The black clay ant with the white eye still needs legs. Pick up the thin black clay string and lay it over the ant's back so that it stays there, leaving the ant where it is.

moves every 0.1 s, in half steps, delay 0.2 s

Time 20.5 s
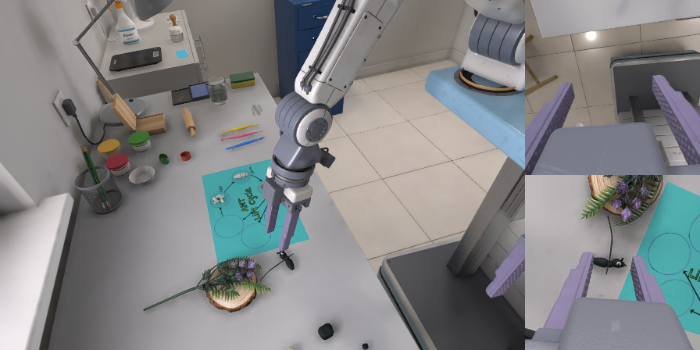C544 R495631340478597486446500584038e552515373 L566602286500600500477500597080e612485308

R479576485500488500500
R482568488500490500500
R487556491
R490544494
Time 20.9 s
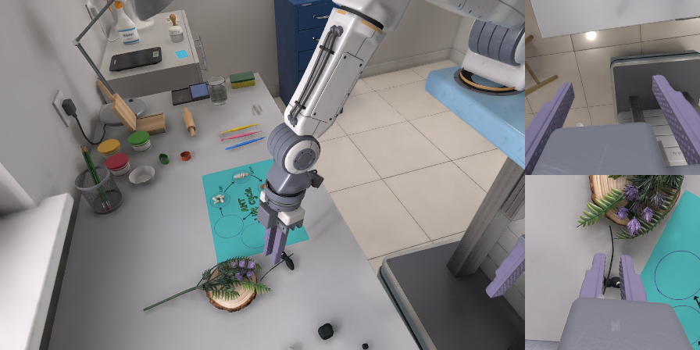C544 R492643338480597485440500580014e546526371 L566602286500600500477500597080e612485308

R495532495
R495522497
hold
hold
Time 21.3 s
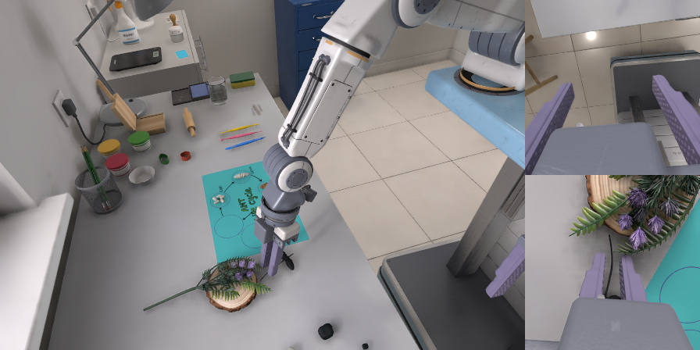C544 R490651337480597484438500579014e543533369 L566602286500600500477500597080e612485308

R500504500
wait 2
R500502500
R500500500500500500497
R500498500
R500498500500500500497
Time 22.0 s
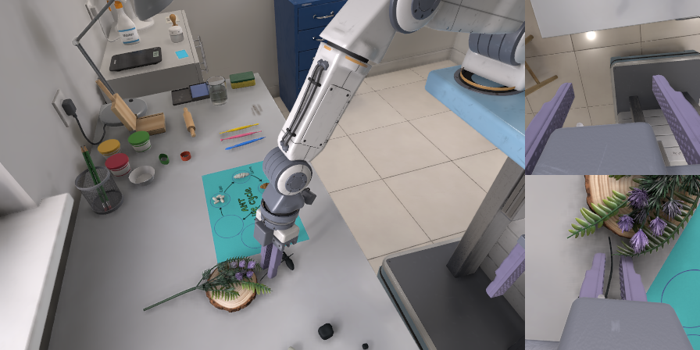C544 R489652337480597484438500579014e542534369 L566602286500600500477500597080e612485308

hold
R500498500500500500497
hold
R500500500500500500506
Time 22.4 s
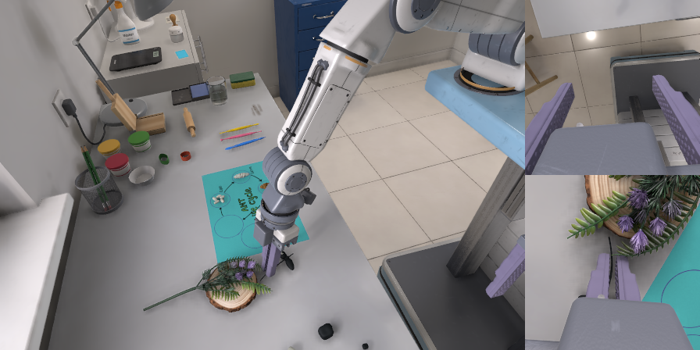C544 R489652336480597484438500579006e543534369 L566602286500600500477500597080e612485308

hold
hold
hold
hold
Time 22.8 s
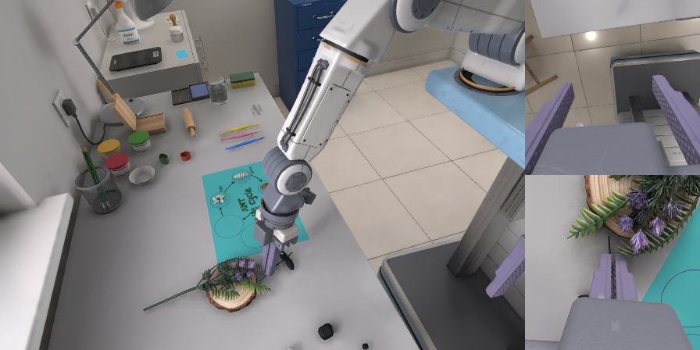C544 R489652336480597484438500579002e543534369 L566602286500600500477500597080e612485308

hold
R502496501
R507492502
R512488505
R517486508
R521488509
R524492510
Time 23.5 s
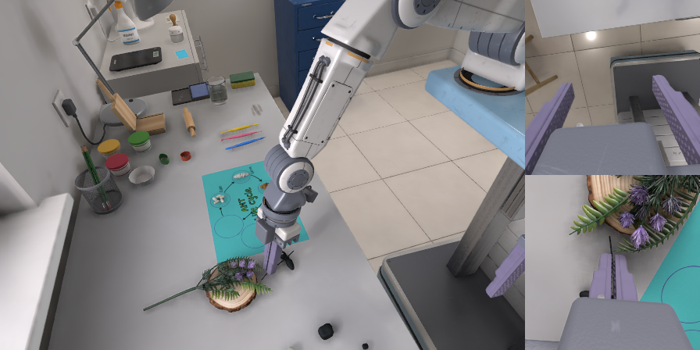C544 R490651337480597484438500579002e543532369 L566602286500600500477500597080e612485308

R521496509
R519500509
R514504506
hold
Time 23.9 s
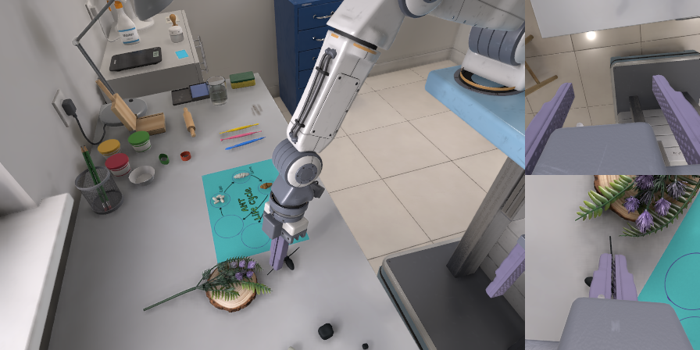C544 R494650338480597484438500579002e544529370 L566602286500600500477500597080e612485308

hold
hold
hold
hold
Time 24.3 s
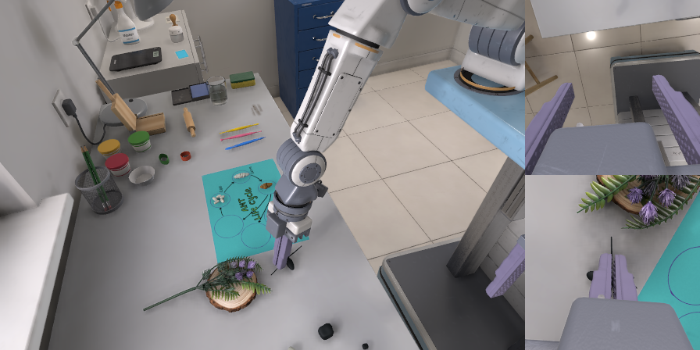C544 R495650339480597484438500579002e545529370 L566602286500600500477500597080e612485308

R501500502500500500507
hold
hold
R500500500
hold
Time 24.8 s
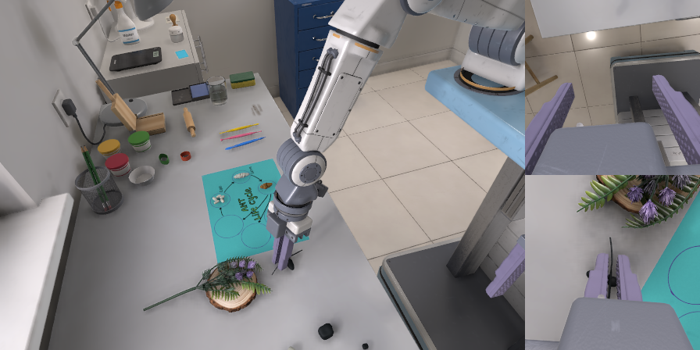C544 R495650339480597484438500579008e545529370 L566602286500600500477500597080e612485308

hold
R500496500
R500490500
R500482500
R500474500
R502460501
R508446506500500500540
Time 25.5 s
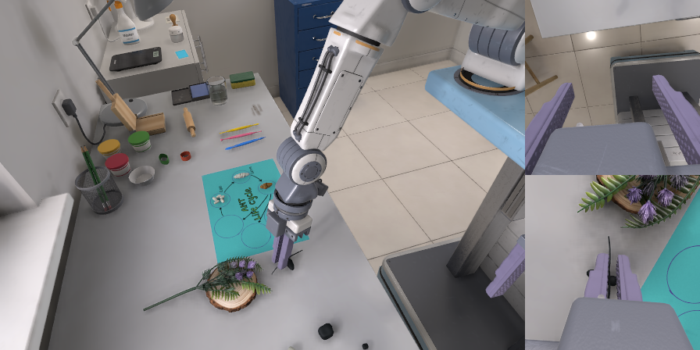C544 R495649339480597484438500579008e545528370 L566602286500600500477500597080e612485308

R516426512500500500540
R526416520500500500540
R532414526500500500532
R535424527
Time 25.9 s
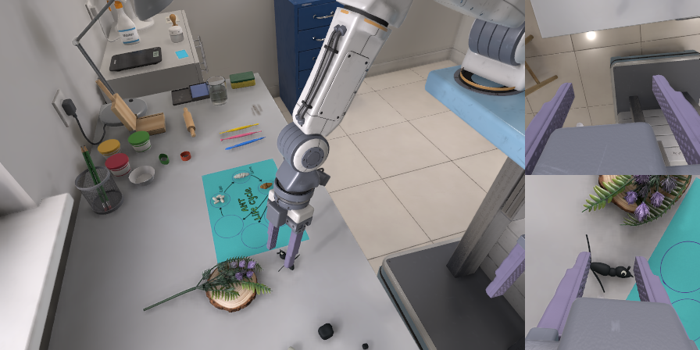C544 R496641340480597484438500579048e548522372 L566602286500600500477500597080e612485308

R530442525
R524460518
R516478512
R508490506
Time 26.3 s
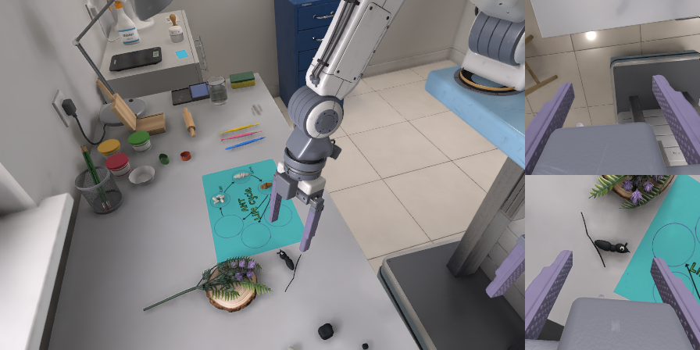C544 R501629344480597484438500579080e555510376 L566602286500600500477500597080e612485308

hold
hold
R498508492498490501460
R498516484499478502460
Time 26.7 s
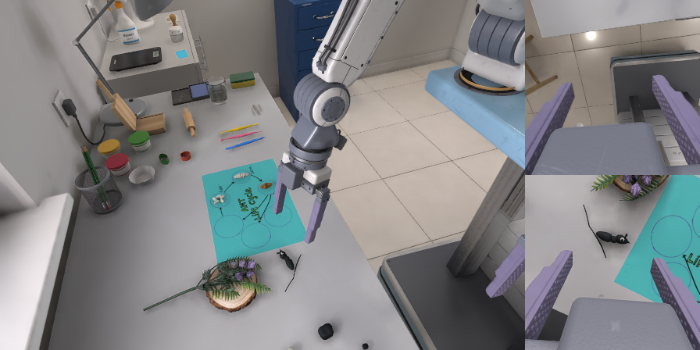C544 R503626345480597484438500579080e557508378 L566602286500600500477500597080e612485308

R497530474497464503460
R499540467495456505464
R498548463495452504500
R498552463493450504500
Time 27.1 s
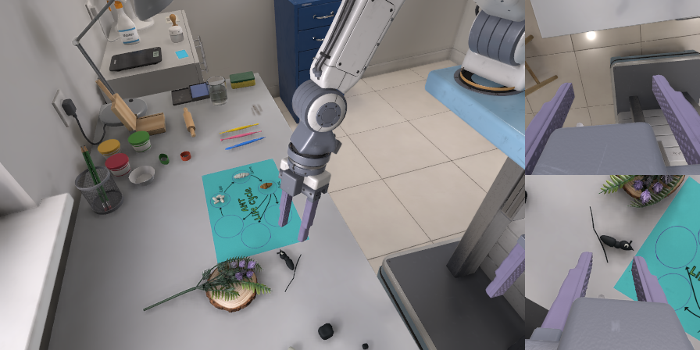C544 R503629343481596481429500570040e556510377 L566602286500600500477500597080e612485308

R496554464493450504500
R497556468493448504500
R498556470493448504500
R499558473493450504500
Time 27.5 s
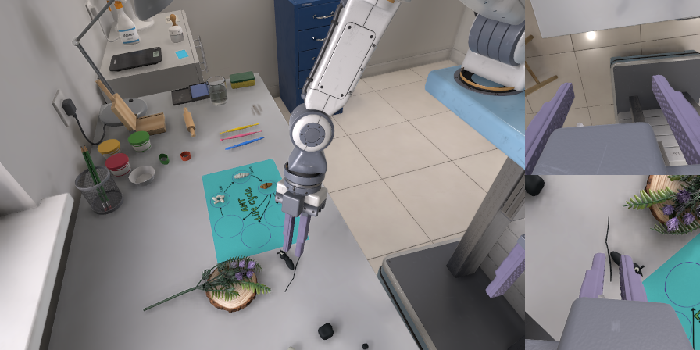C544 R503637337485595473413501549014e551516375 L566602286500600500477500597080e612485308

R500554479495458504500
R500550485495468504500
R500540492496480501500
R501534496498490501500
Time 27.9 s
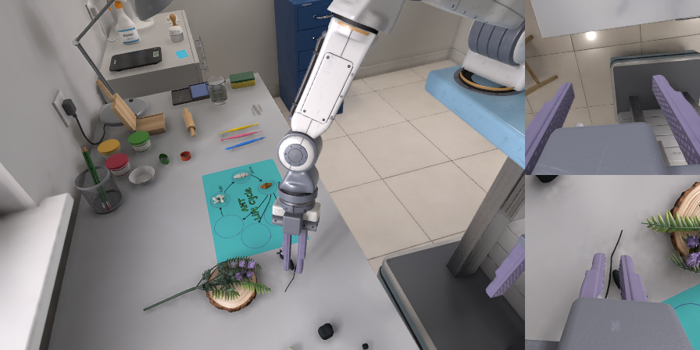C544 R502647333492594467403500525014e545525373 L566602286500600500477500597080e612485308

R499524498
R500516500
R500508500
hold
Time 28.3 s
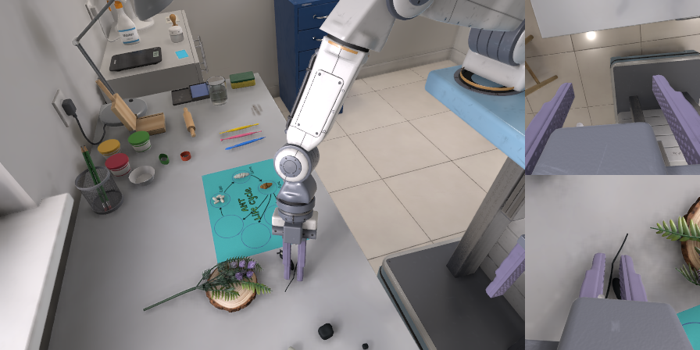C544 R503652332494594465402500518014e542531372 L566602286500600500477500597080e612485308

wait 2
R500502500
R500500500500500500497
hold
R500500500500500500497
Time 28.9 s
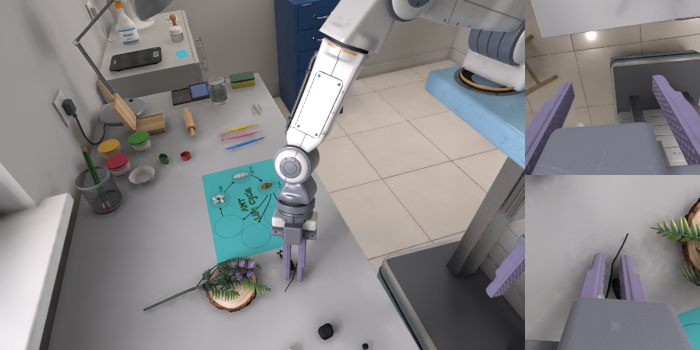C544 R502652332493594465402500518014e542531372 L566602286500600500477500597080e612485308

hold
R500500500500500500497
hold
R500500500500500500506
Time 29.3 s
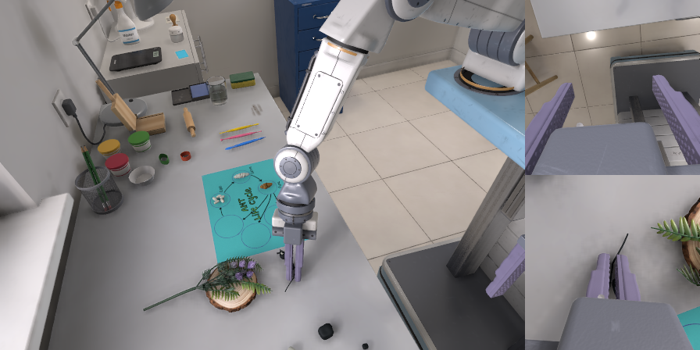C544 R502652332494594465402500518006e542531372 L566602286500600500477500597080e612485308

hold
hold
hold
hold
